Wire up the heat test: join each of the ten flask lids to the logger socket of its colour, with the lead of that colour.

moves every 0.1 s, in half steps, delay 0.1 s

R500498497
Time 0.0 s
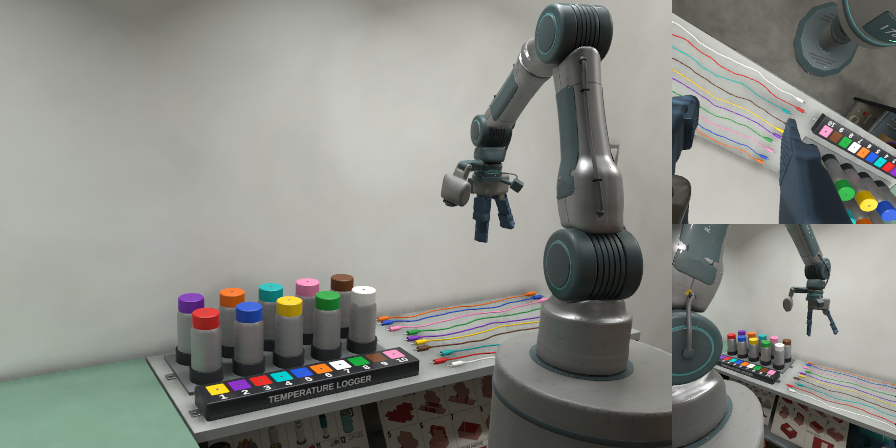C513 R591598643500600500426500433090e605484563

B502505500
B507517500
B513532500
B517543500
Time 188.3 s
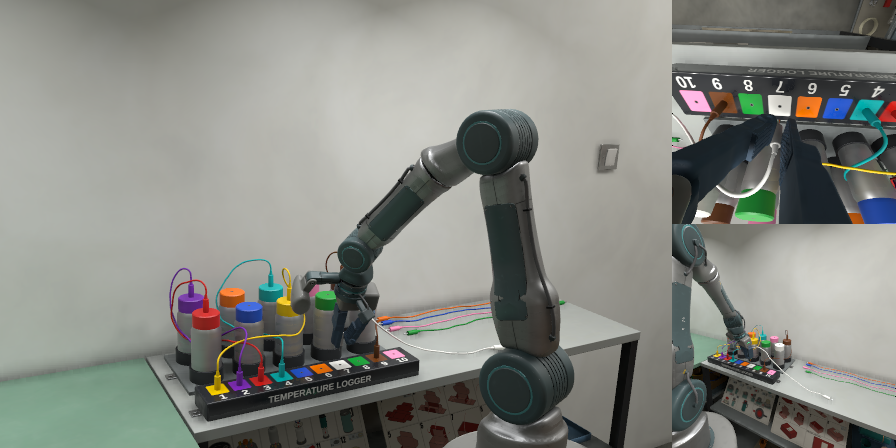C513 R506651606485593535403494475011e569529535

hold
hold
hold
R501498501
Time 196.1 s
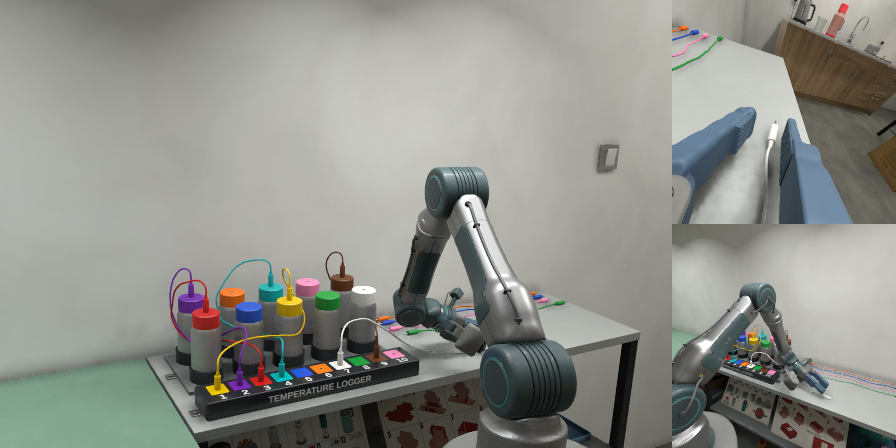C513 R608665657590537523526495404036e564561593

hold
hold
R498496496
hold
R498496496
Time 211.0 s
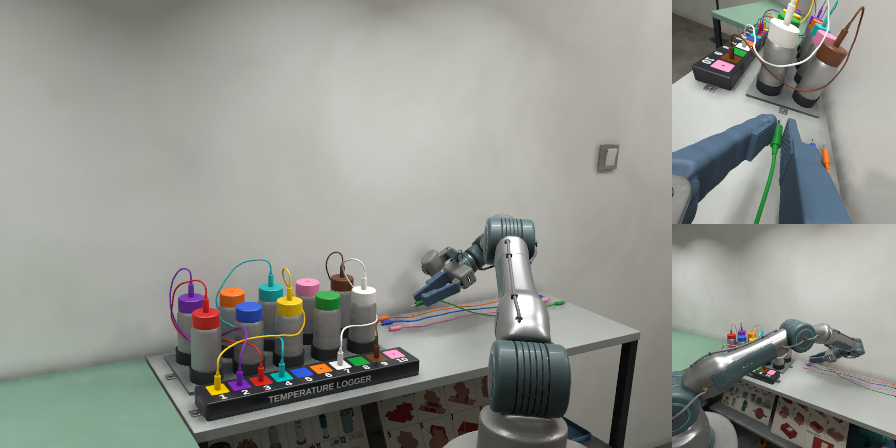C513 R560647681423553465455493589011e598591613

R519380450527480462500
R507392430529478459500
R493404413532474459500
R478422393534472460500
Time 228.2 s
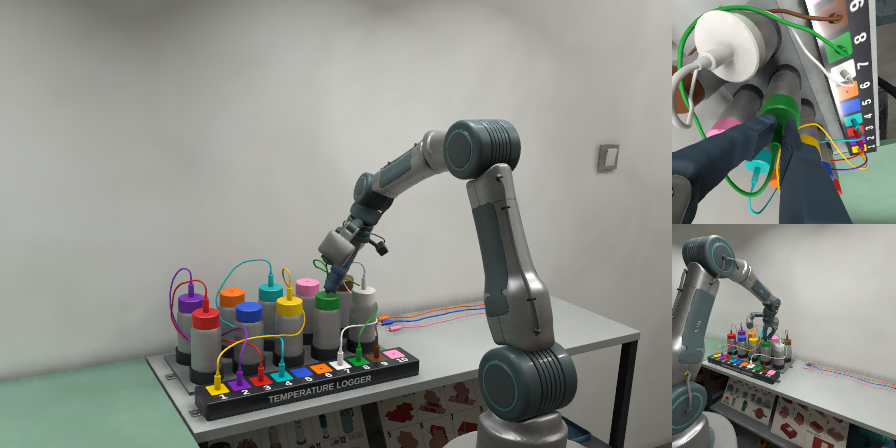C513 R501629637464593507474497404011e567534554

R503516497
R503520497498500496500
R503524497
R503522497
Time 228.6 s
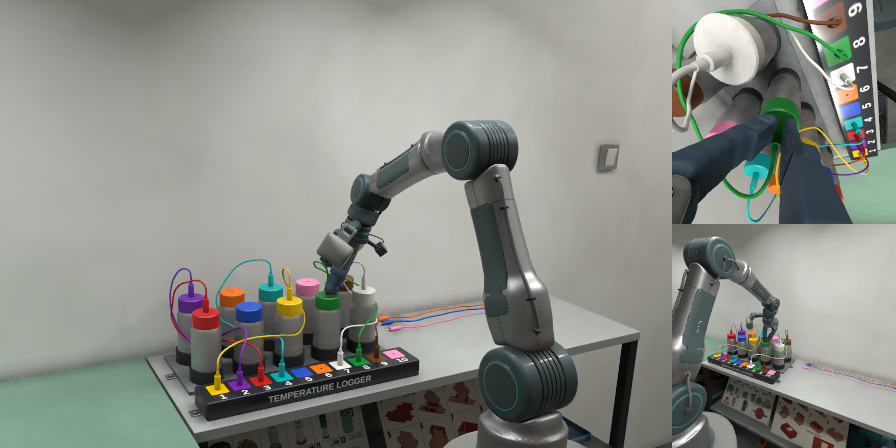C513 R502631637467594507474498404011e566535555

R503522497
hold
hold
R503512497
R500502497
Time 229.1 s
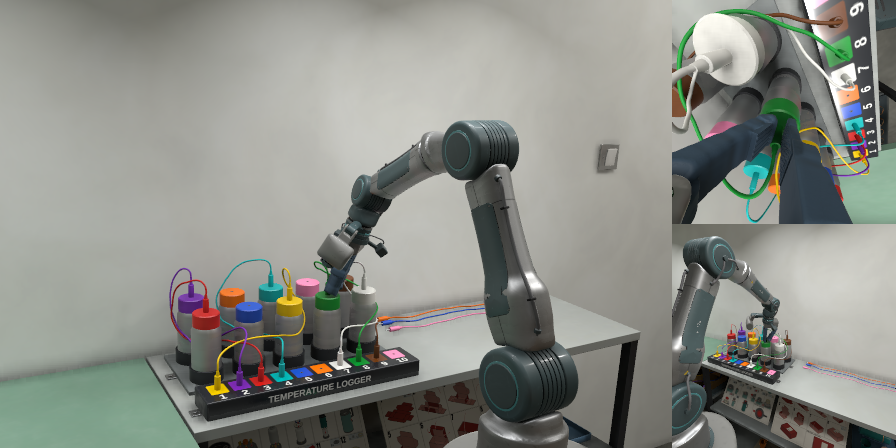C513 R502631637466594507474498403011e566535555

R500498497
R500494497
hold
hold
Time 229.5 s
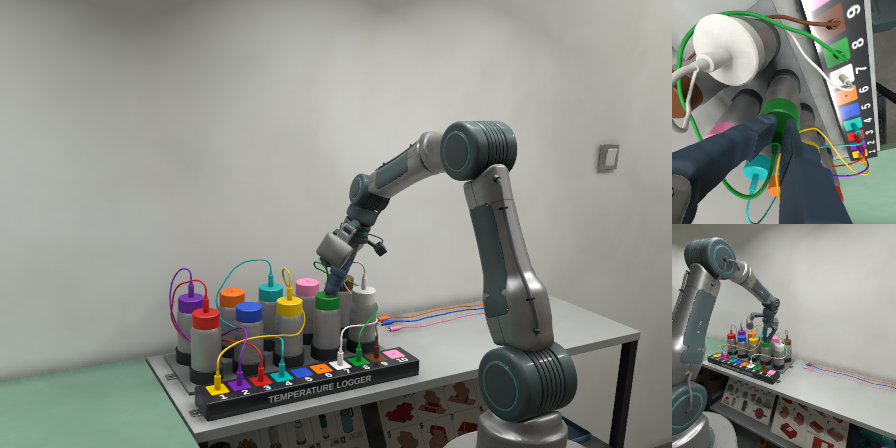C513 R502631637468595506474497404011e566535555

R501494499500500500511
hold
hold
hold
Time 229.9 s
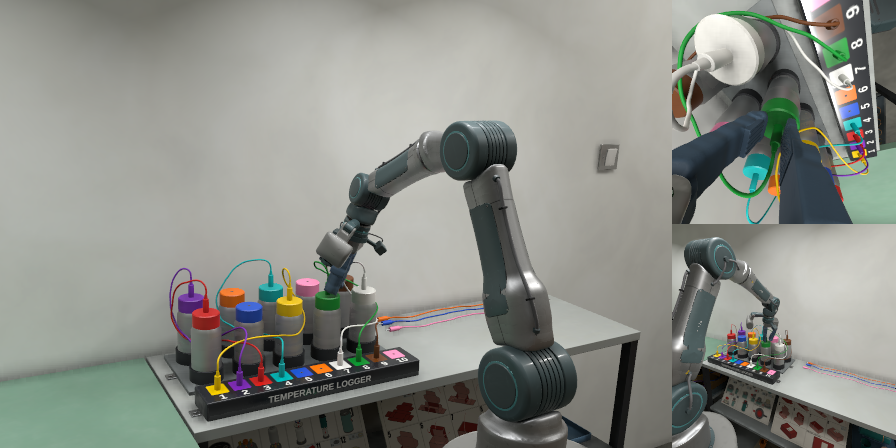C513 R502630637468595506474497404022e566535555

R501498496
R503498494
R511486491
R522464490499504499500
R527434495495514493500
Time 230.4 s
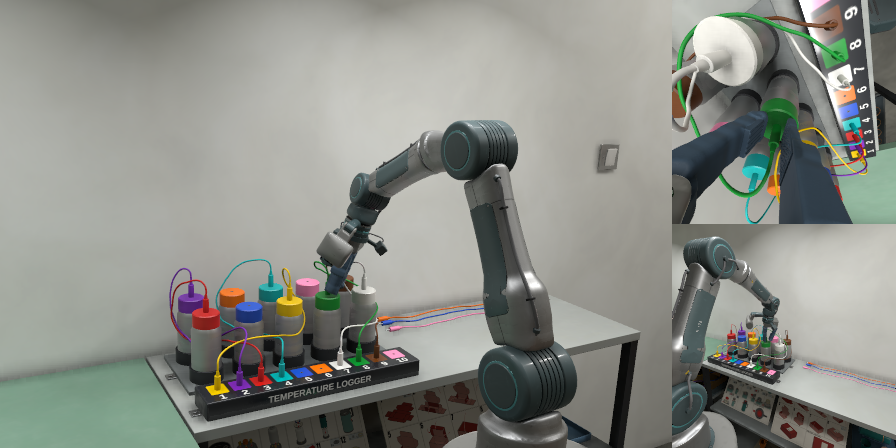C513 R502630636468595506474497404022e566535554

R523408502494526486500
R515396511491538481524
R511400518486548479500
R512416525485552481500
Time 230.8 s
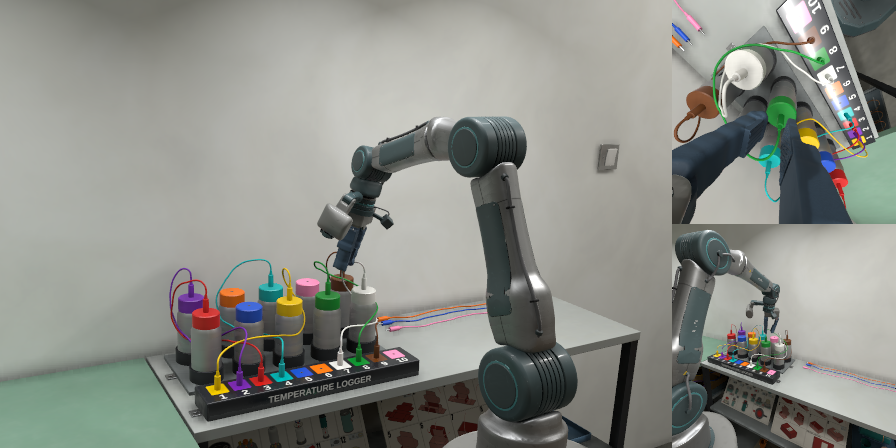C513 R507613636477597506457496410022e568533551

R520430529485554484500
R528444528485556487500
R537454531484556488500
R545466533484556491500
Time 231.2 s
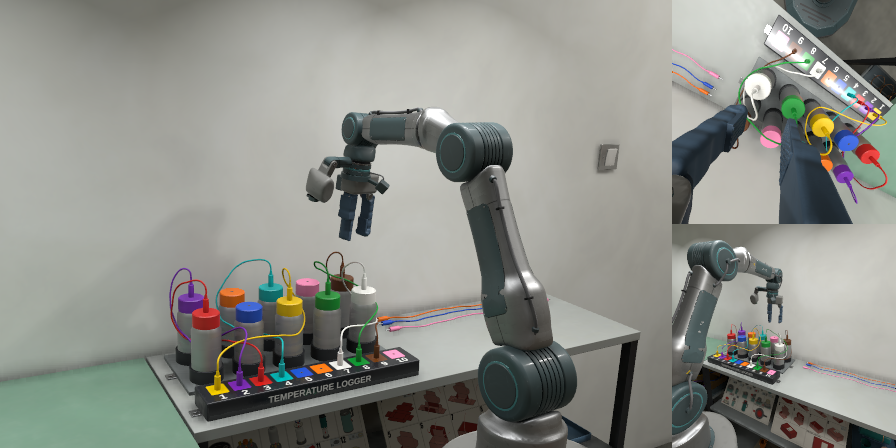C513 R511598642490599502426494433046e564537558

R551478536484556494500
R555486534484558496500
R557494536484558496500
R558502537483556498500
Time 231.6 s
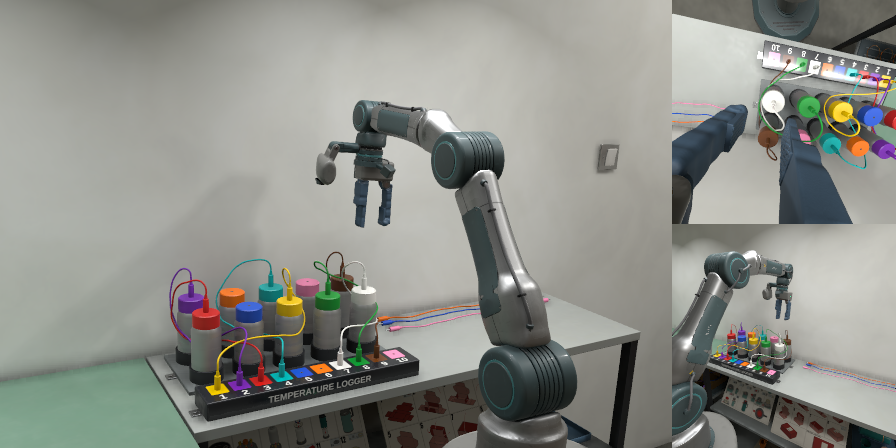C513 R521593649493600493405492469046e564542568

R557510538482554499500
R558518540480554501500
R556524540479554502500
R553532540479554505500
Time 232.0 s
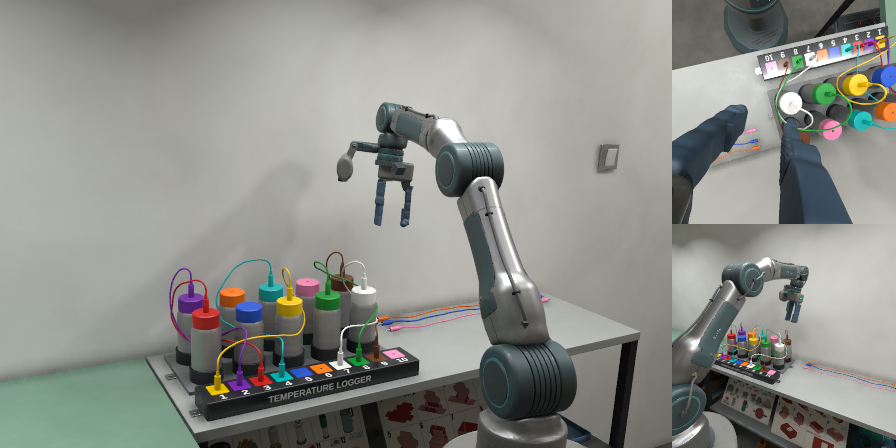C513 R533595658489598483401491510046e567548579

R549538539476554508500
R544546540475552512500
R540554542475550515500
R533562541475548518500
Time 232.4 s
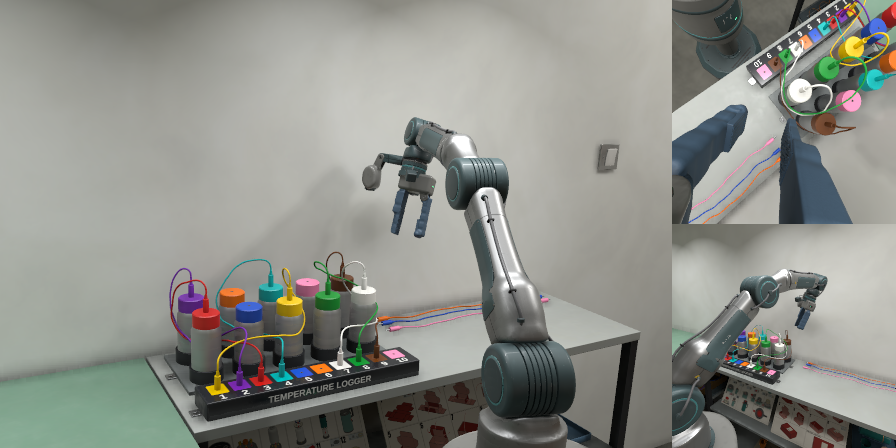C513 R543603667475593474413490549046e574557591

R526568540474548522500
R522576541473546527500
R519584542475544531500
R512590541477544534500
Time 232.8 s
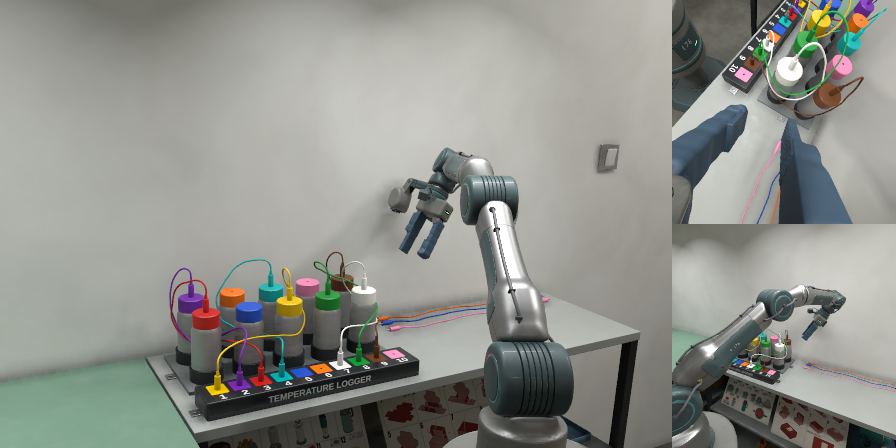C513 R549617676451582469437491577046e584567601

R506596538479542535500
R500602538482540538500
R498612538485540540500
R493610534486536539500
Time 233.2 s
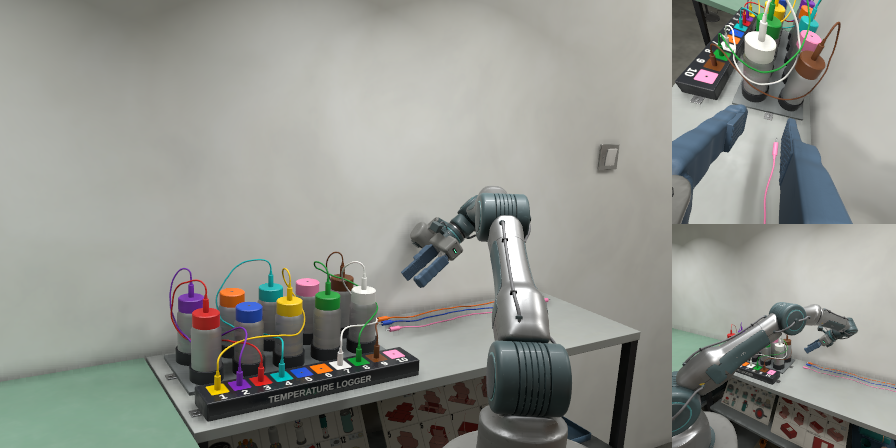C513 R551638685424561477465493593046e593578608

R487602526490528532500
R484584518494520522500
R485562508499512513500
R489538503500506506500
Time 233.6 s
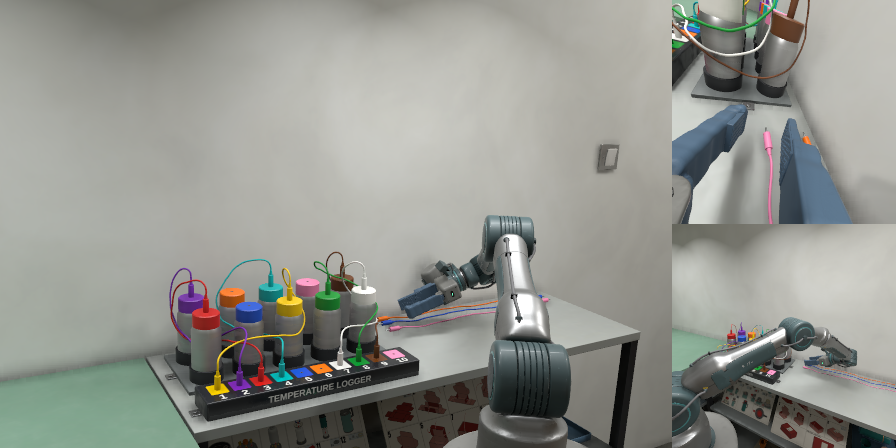C513 R549659692409540490487495599046e597591613

hold
hold
R500496497
hold
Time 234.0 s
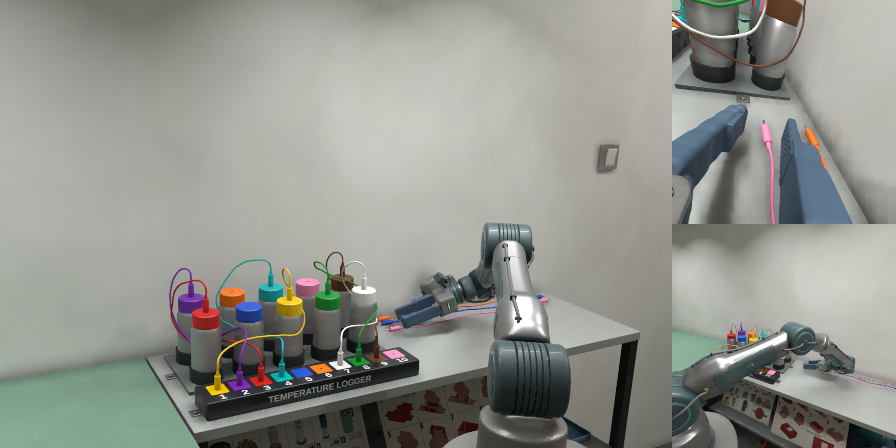C513 R548665692408537492490495599046e597594615

R495504493500498500485
R487514485500496500500
R482520481500494500500
R482518487
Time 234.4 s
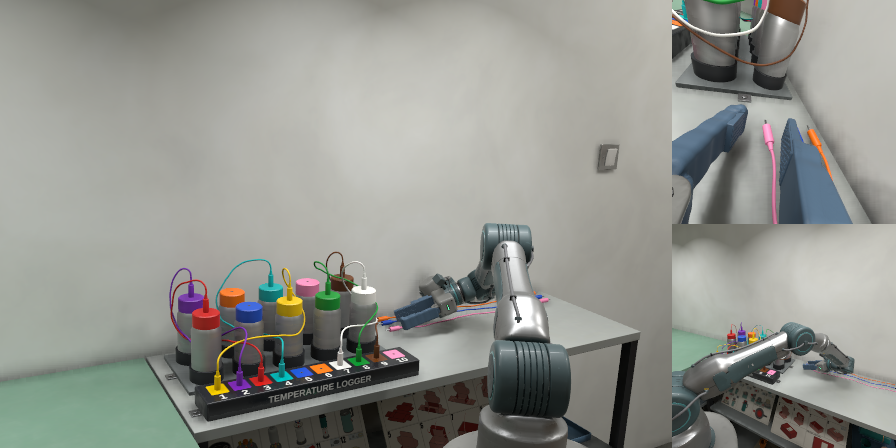C513 R547666691408538491488495599042e597595615

R487514494
R489512498
R490508499
R494502497
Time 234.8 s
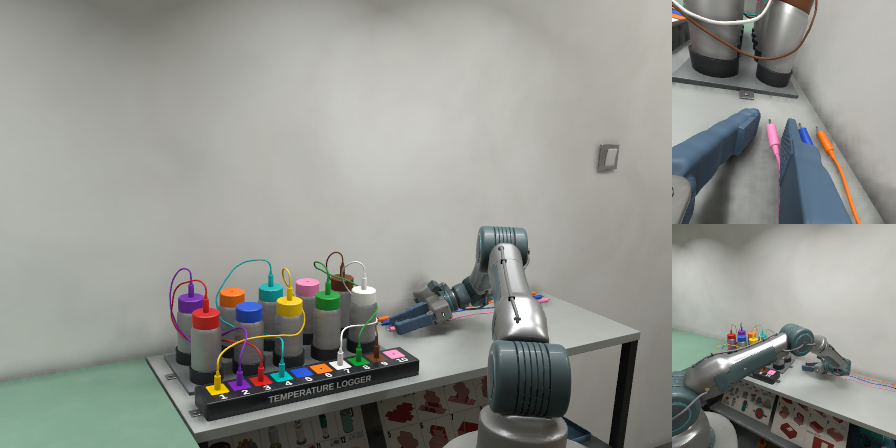C513 R543670690408537489487495599031e595597616

R494502497501500501469
hold
hold
hold
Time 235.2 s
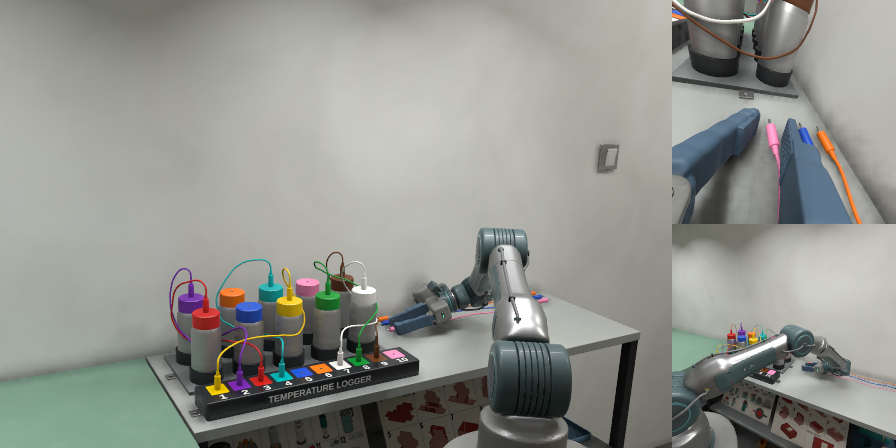C513 R543670690408537489486495599031e595598616

hold
hold
hold
hold
R500474497500502497500
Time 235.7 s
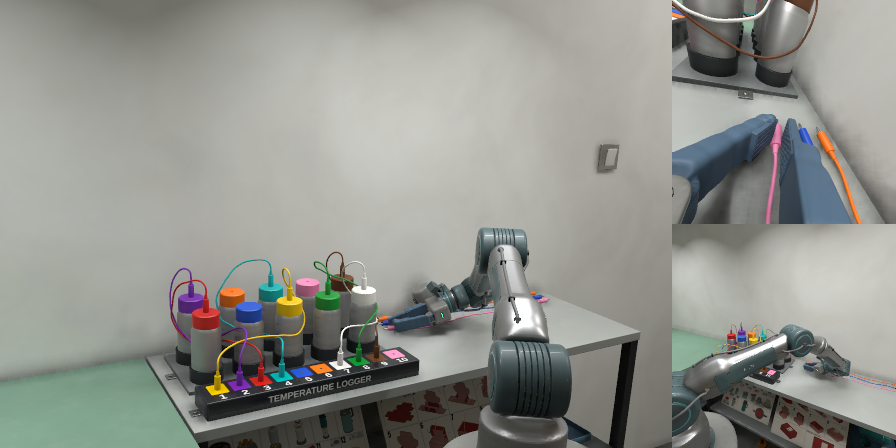C513 R543671690408537489486495599011e595598616

R506444497501506496500
R518406495503510494500
R531386493502512489500
R536374490504512484500
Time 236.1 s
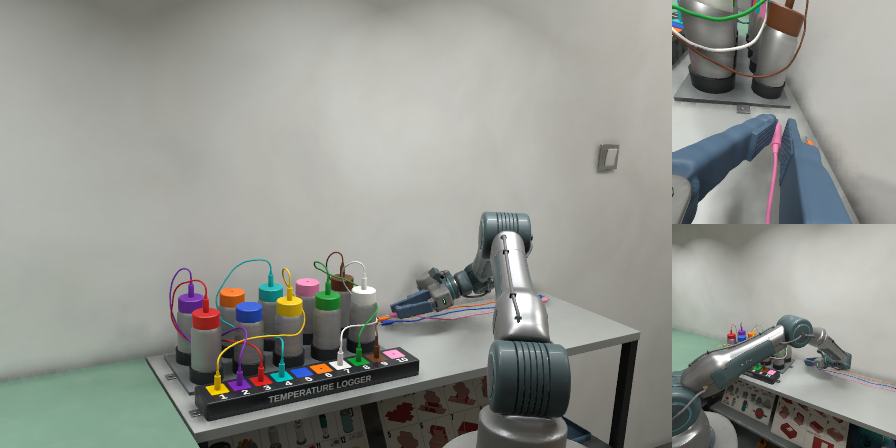C513 R545658690408540495492494599011e595588612

R539372484505510480500
R538372473504502474500
R535376462504490469500
R529390448507476463500
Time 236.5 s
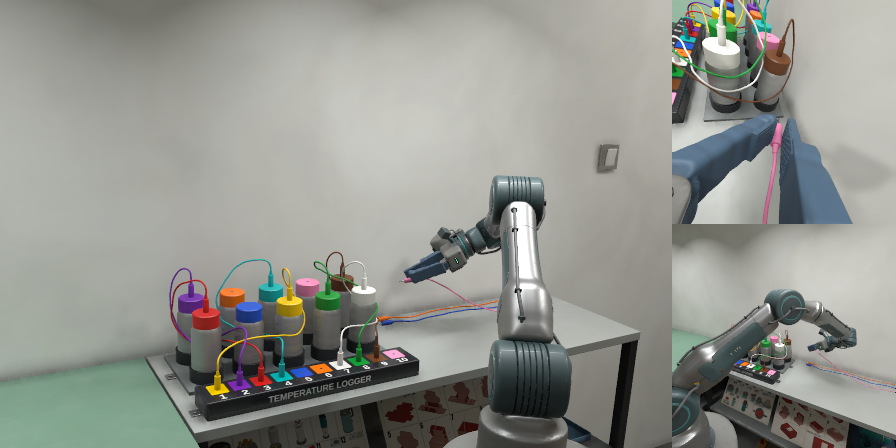C513 R553632686416554500495492600011e596566599

R520408437509462460500
R510430433512454463500
R504448433514450464500
R500464435516450468500
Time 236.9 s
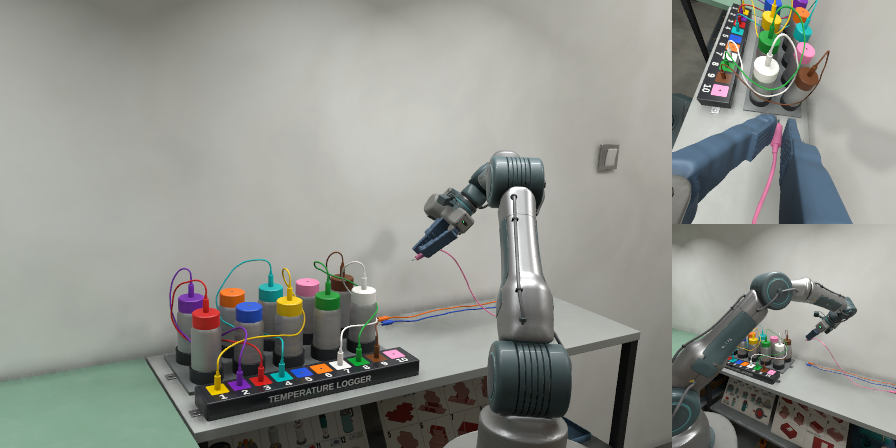C513 R557615674435575486468489594011e592555590

R497472435518448471500
R494482435520448472500
R493486437523448475500
R490494437523448478500
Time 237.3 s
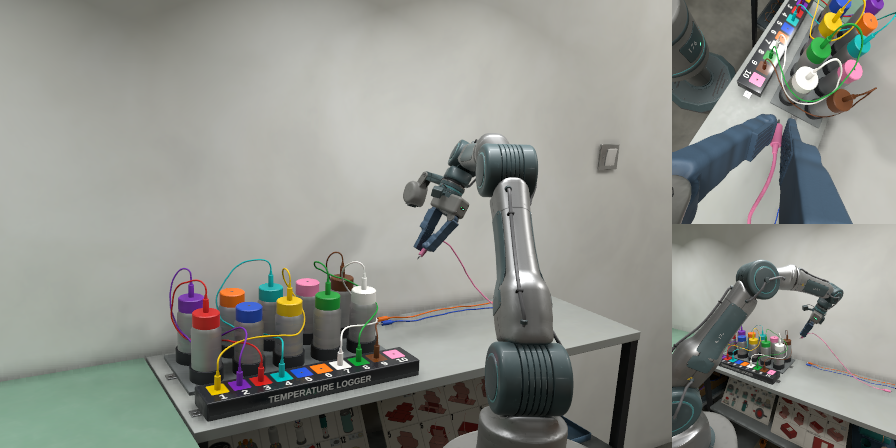C513 R556610661459589478434488574011e586548582

R490498437526448480500
R490506440526450483500
R489510441529450486500
R485518443529450489500
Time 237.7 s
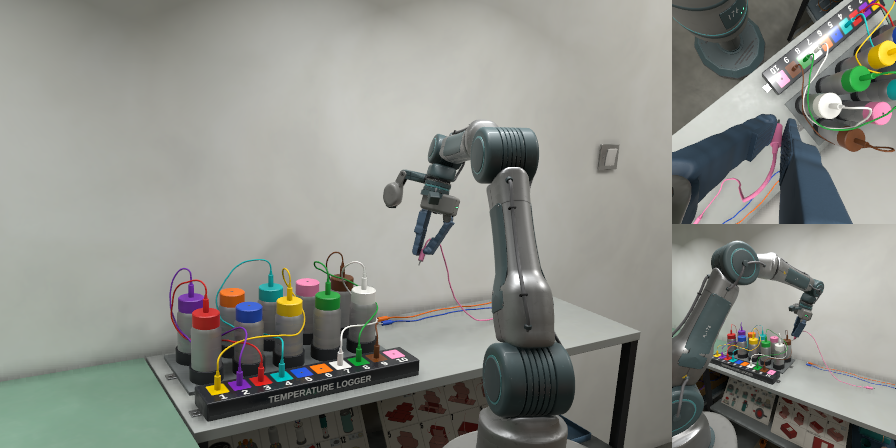C513 R554611649479596484410487543011e580539568

R482524443532450491500
R480534444532450494500
R478542444534450498500
R475554447534452501500
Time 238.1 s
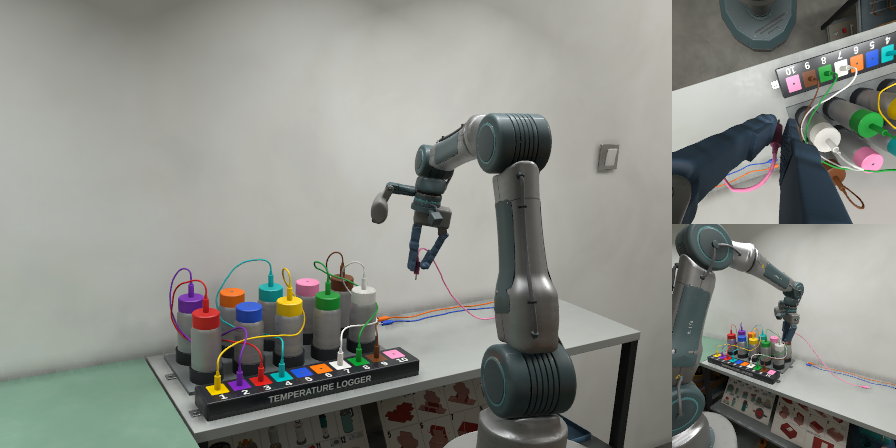C513 R550617638487599501401487504011e579531550

R471566449534452504500
R467582451534452507500
R465594455532454510500
R470598462526464510500
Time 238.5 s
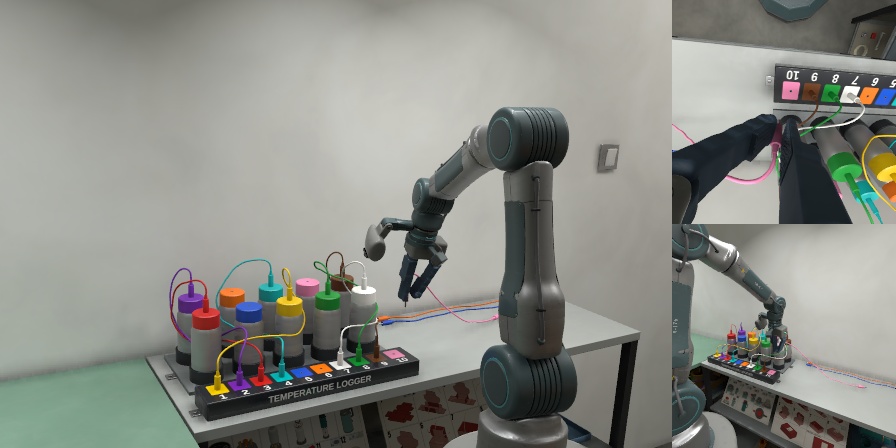C513 R544633628481596520406488467011e581528535

R478594474519474509500
R487578485512484505500
R494556492506492503500
R498528496
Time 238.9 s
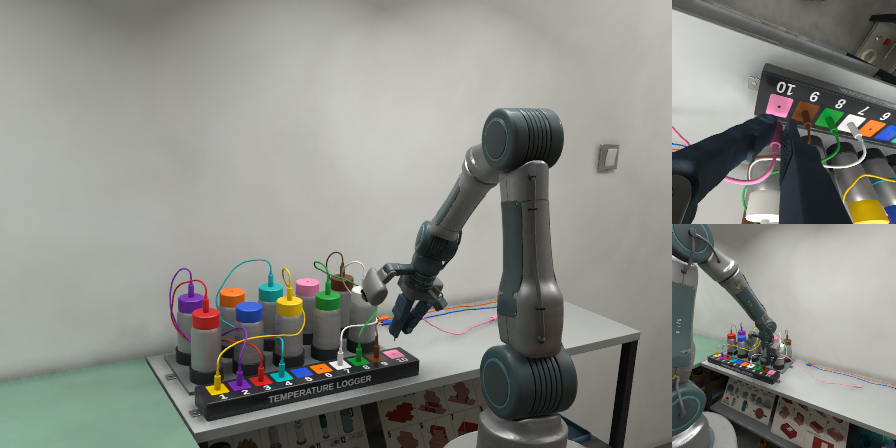C513 R539652623472592527414489450011e580528538

R500508497
R500498500501500501500
hold
hold
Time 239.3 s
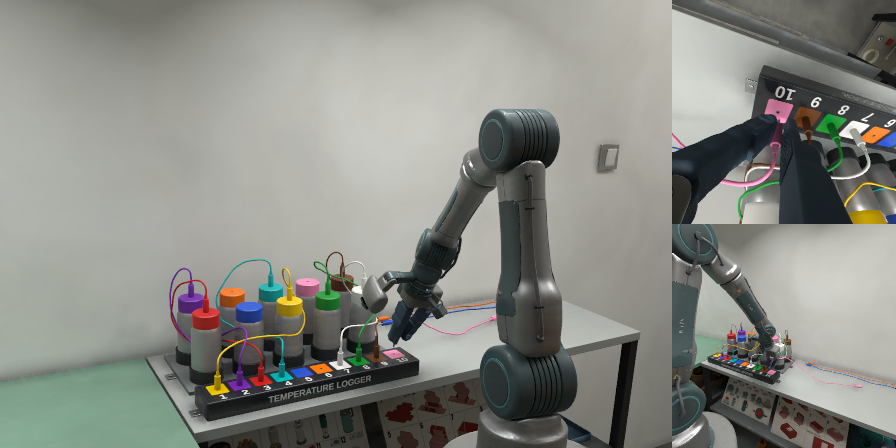C513 R539654623472592528415489449011e579529540

hold
R501508499501500496500
R500518500502500491500
R499520499504500493500
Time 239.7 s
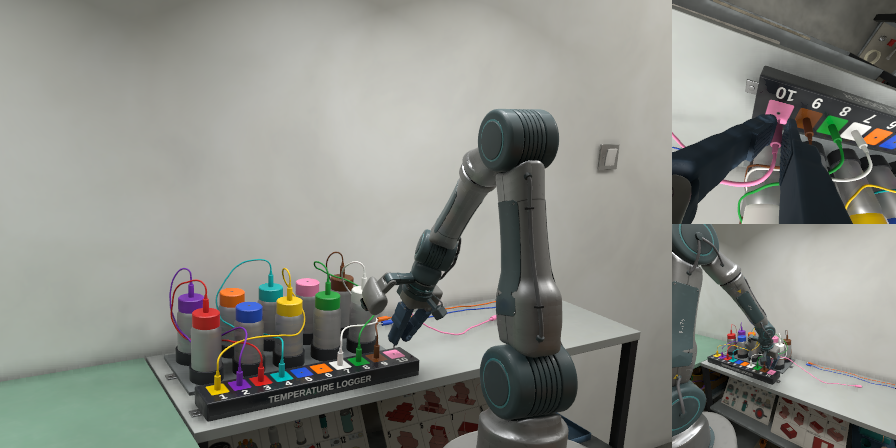C513 R539655623473592528414491449011e579529541

R499514499
R501510499
R501510499
R501510499
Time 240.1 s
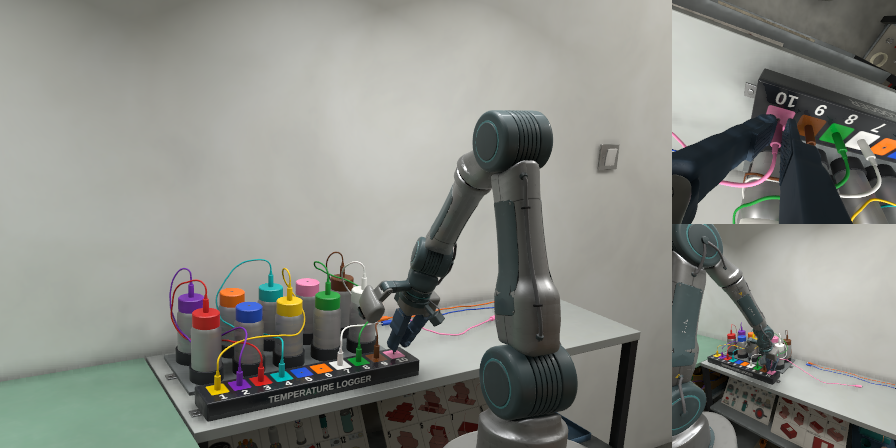C513 R539659623475592530414493449011e577530543

R500510497
hold
hold
hold
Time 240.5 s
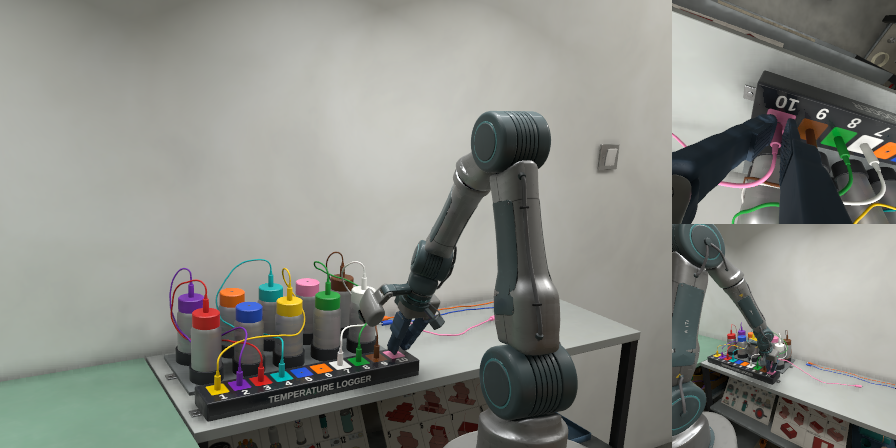C513 R539660623475592530414494449011e577530545

R500506497496500499500
R501512496493500496500
R501516496493498496500
R503518494
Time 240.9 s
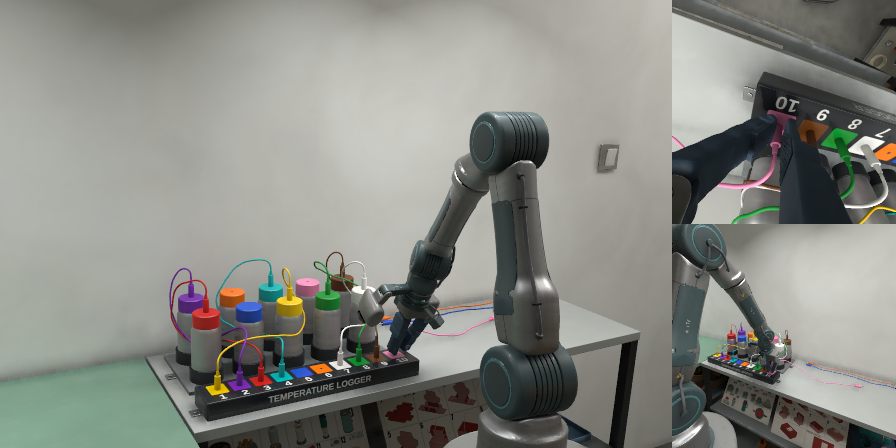C513 R539661623477593528414494449011e576530546

R503520494
R500522494
hold
hold
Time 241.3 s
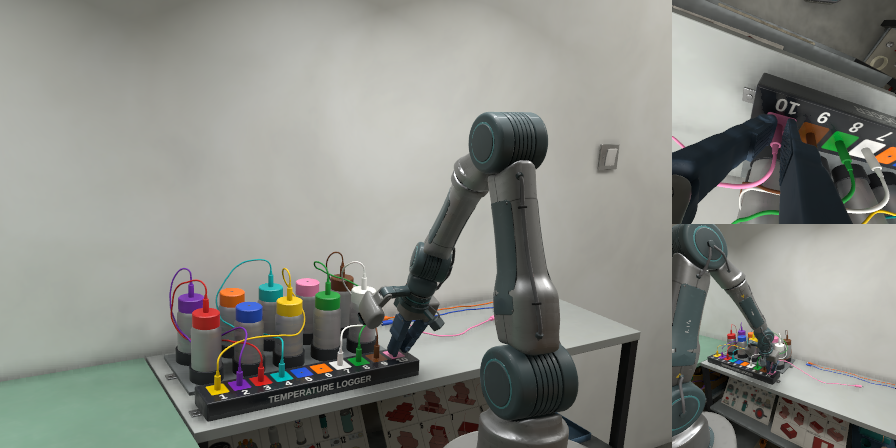C513 R539662623476593529414494449011e576531547

R501512496
R501502496
R501498496
R500494497
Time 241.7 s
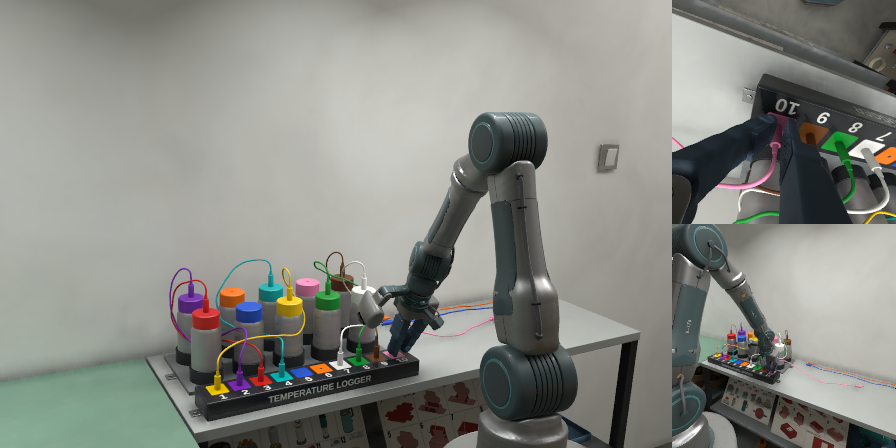C513 R539662623477594527414494449011e576531547

hold
hold
R500494497500500500511
hold
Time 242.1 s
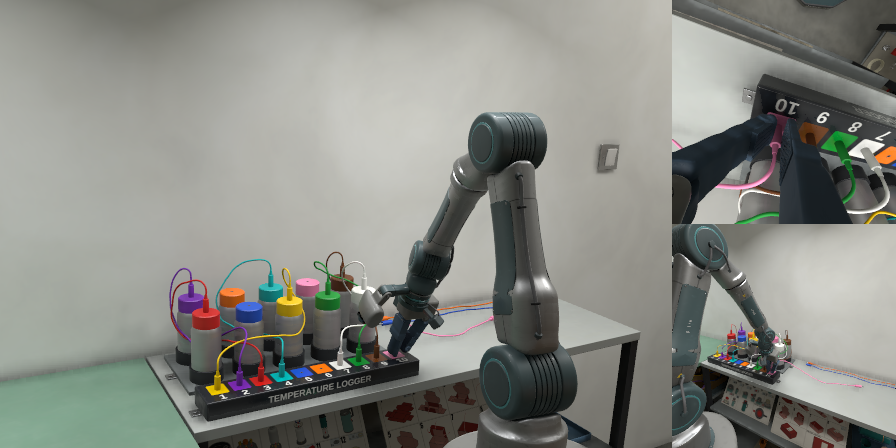C513 R539662623477594526414493449011e576531547

hold
R500494497
hold
R500498497
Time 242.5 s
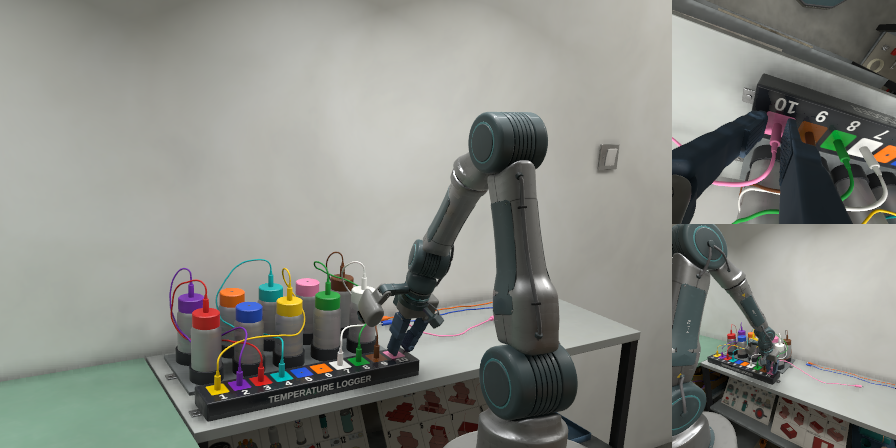C513 R539661623477594526414493449022e576530546

R501496493
R509476484499498499500
R516450477496492499500
R522418482487480494500
R527400495480466487514
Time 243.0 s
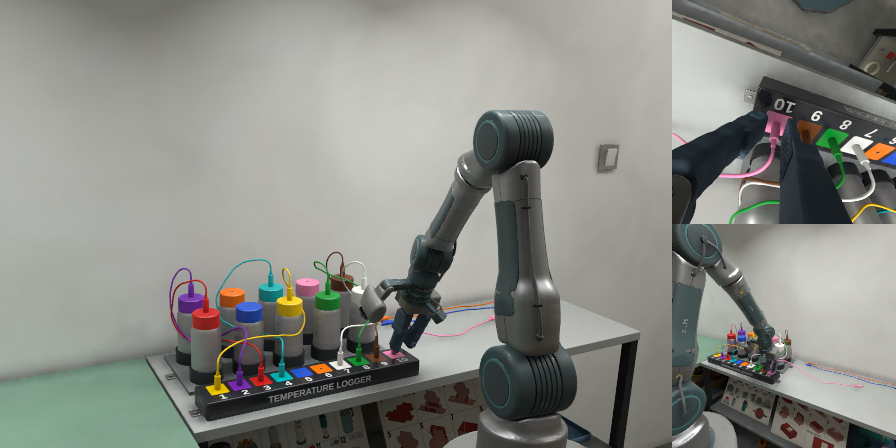C513 R541657621477594524416493447022e578529541

R530396514475458480500
R534402528472454477500
R539418544472452472500
R543432553474452469500
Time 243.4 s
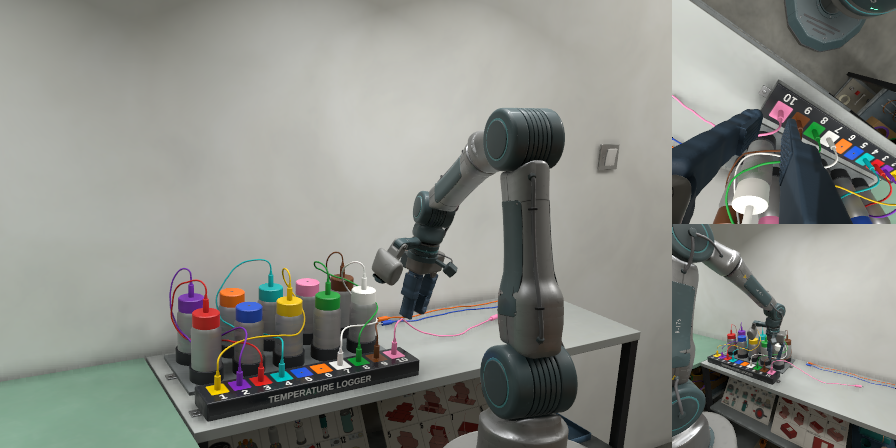C513 R547636622485599504432492427036e580528540

R550450561477454466500
R555462567479454464500
R563478574481454461500
R569488579485456460500
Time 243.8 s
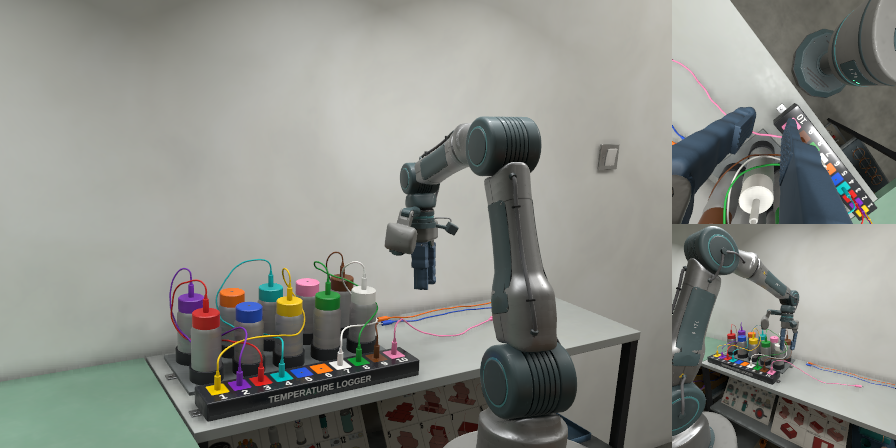C513 R557625635509599486458491410036e575534557

R575500584490456458500
R576508589492454458500
R579518591497454456500
R581524593501454457500
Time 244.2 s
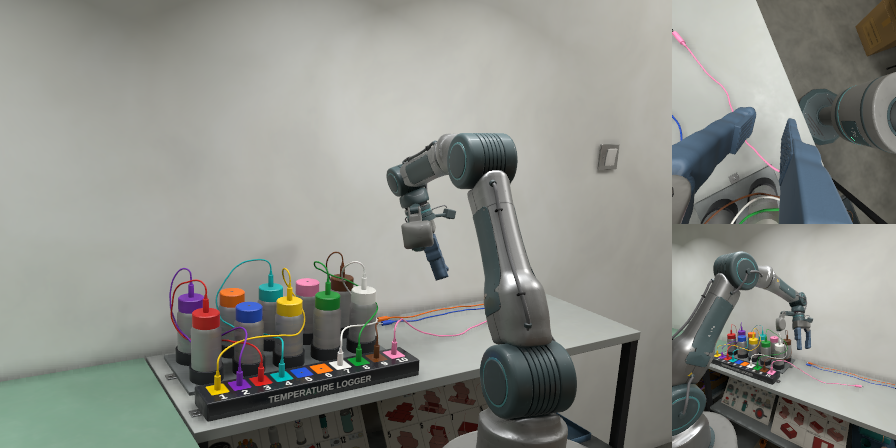C513 R572624652541590485486490402036e570543573

R582532597504454457500
R582538600508454459500
R582544600511452461500
R581548598512452463500
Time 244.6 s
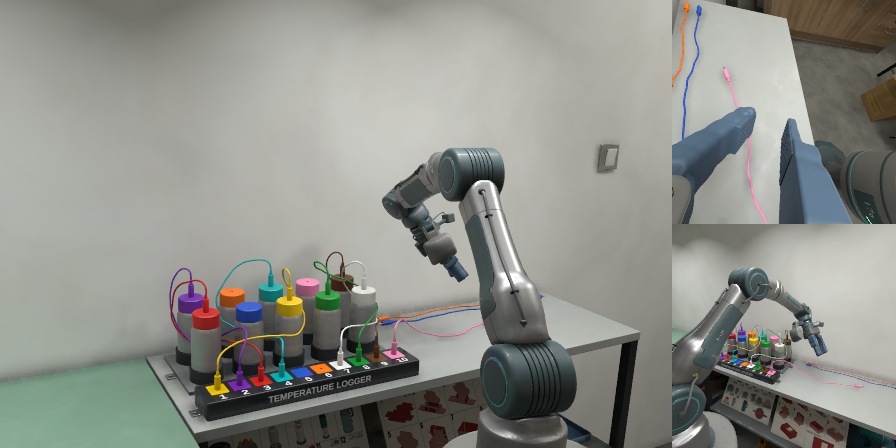C513 R589631672567574503514491401036e568551583

R577554597515450465500
R574562597518450468500
R571568592520450472500
R565576586519452476500
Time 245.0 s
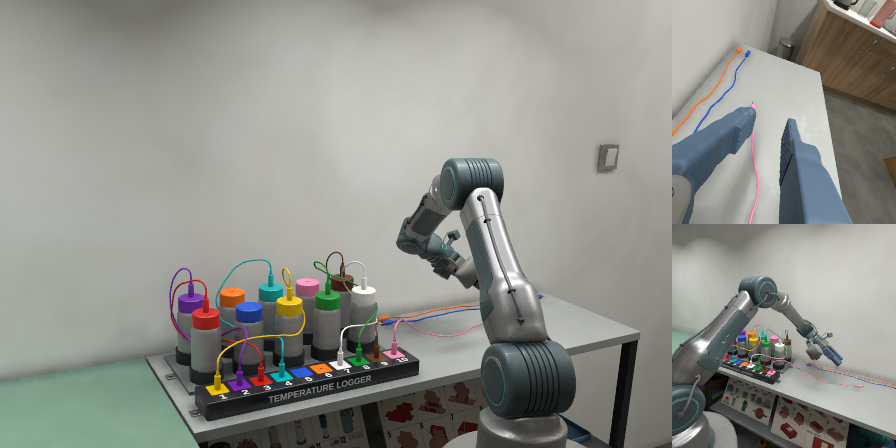C513 R605641692577554534544493410036e571557591

R553580573515458484500
R544580556511468488500
R531568537507480493500
R519554520504488496500
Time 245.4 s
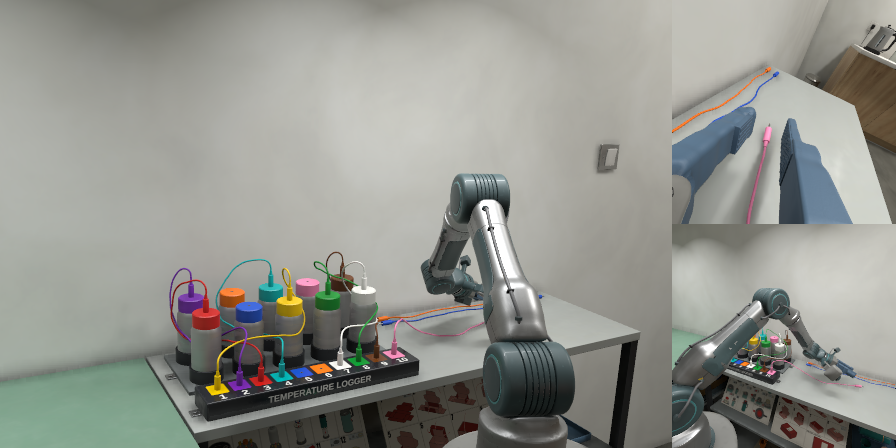C513 R617657708570540559566495425036e578566600

R509530508
R503512500501498501500
hold
hold
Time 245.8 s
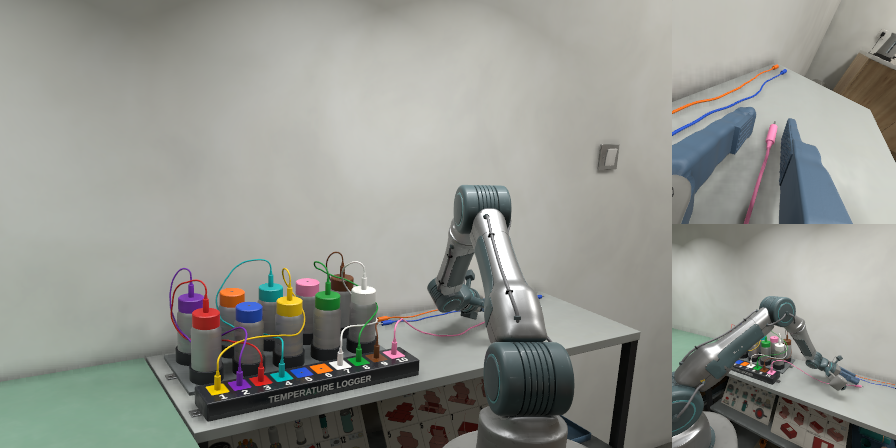C513 R620665711568537563570495429036e580572604

R503508508500500500485
R506520517
R509522517
R510516509
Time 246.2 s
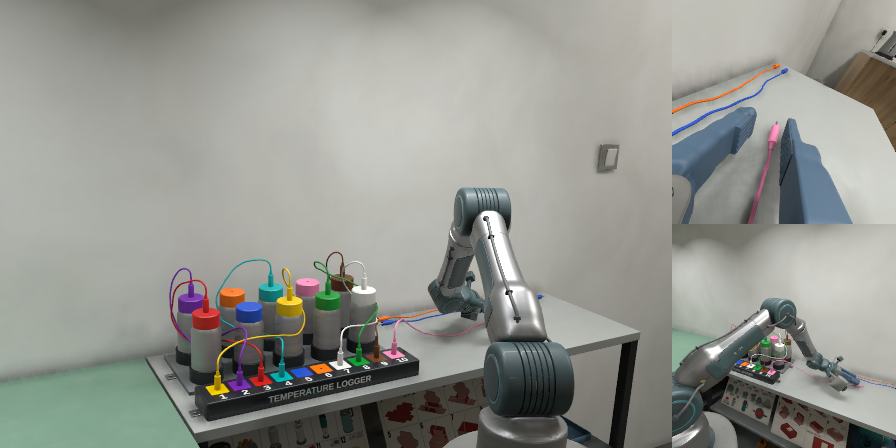C513 R621667713568538563570495429030e580574606

R512512505
R510510504
R506504503
R503502500500500500479
